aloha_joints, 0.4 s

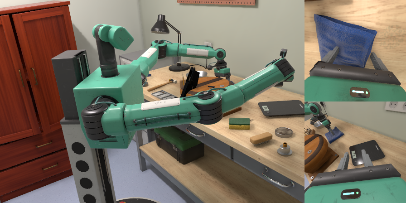R joints 94 -3 -82 40 -47 57 -56, 763 208 1031, 4 86 -50, 100 -5 0, 40. L joints -46 101 36 82 109 -75 28, 535 642 843, 10 -15 -98, -51 84 -18, 100. Torso joints 496. Camera 521 -1220 1536, -22 90 -38, 98 19 -11
[-0.802, 1.769, 0.626, 1.423, 1.894, -1.315, 0.483, 0.91, 1.642, -0.053, -1.429, 0.693, -0.825, 0.998, -0.974, 0.36, 0.496]

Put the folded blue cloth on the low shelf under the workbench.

[-0.816, 1.774, 0.627, 1.416, 1.916, -1.301, 0.473, 0.81, 1.642, -0.056, -1.429, 0.686, -0.824, 1.001, -0.977, 0.36, 0.496]
